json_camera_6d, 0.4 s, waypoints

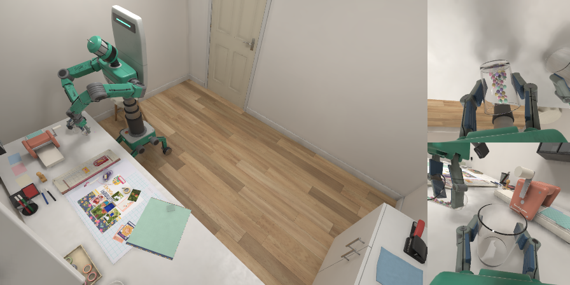R -1180 -140 1783, 8 84 -53, -99 2 -11, 64. L -1051 -96 1754, -5 60 80, -93 -32 18, 51. Base. Camera 2104, 7 -68 -73
{"right": {"position": [-1.180, -0.140, 1.783], "rotation": [0.085, -0.537, -0.839, -0.993, 0.020, -0.113], "gripper": 0.064}, "left": {"position": [-1.051, -0.096, 1.754], "rotation": [-0.364, 0.736, -0.571, -0.930, -0.321, 0.178], "gripper": 0.051}, "base": [0.000, 0.000, 0.000]}

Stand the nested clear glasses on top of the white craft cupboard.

{"right": {"position": [-1.180, -0.140, 1.782], "rotation": [0.089, -0.539, -0.837, -0.993, 0.015, -0.115], "gripper": 0.050}, "left": {"position": [-1.056, -0.093, 1.743], "rotation": [-0.182, 0.897, -0.402, -0.982, -0.183, 0.036], "gripper": 0.042}, "base": [0.000, 0.000, 0.000]}
